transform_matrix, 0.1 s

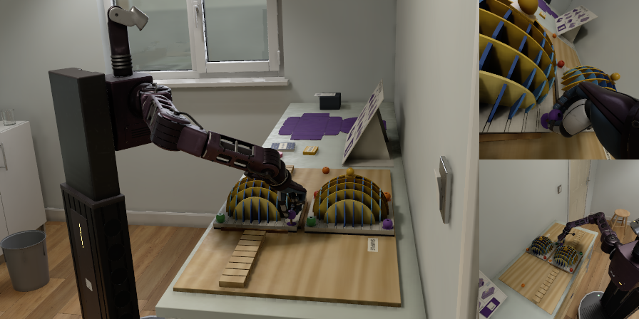R 239 -559 66, 2 -1 -100, 99 15 1, 18, tips 13 24 104, 18 55 105, 4 55 105, -8 32 49, -18 32 46. Base. Camera -744 -1638 683, 58 76 -30, 79 -62 -6
matrix: -0.152 0.988 0.015 0.239 0.988 0.152 -0.005 -0.559 -0.008 0.014 -1.000 0.066; gripper: 0.018; thumb: 0.013 0.024 0.104; index: 0.018 0.055 0.105; middle: 0.004 0.055 0.105; ring: -0.008 0.032 0.049; little: -0.018 0.032 0.046
base: 0.000 0.000 0.000

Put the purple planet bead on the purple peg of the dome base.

matrix: -0.151 0.988 0.020 0.239 0.988 0.151 -0.006 -0.559 -0.009 0.019 -1.000 0.060; gripper: 0.004; thumb: 0.014 0.035 0.101; index: 0.018 0.049 0.104; middle: 0.003 0.049 0.103
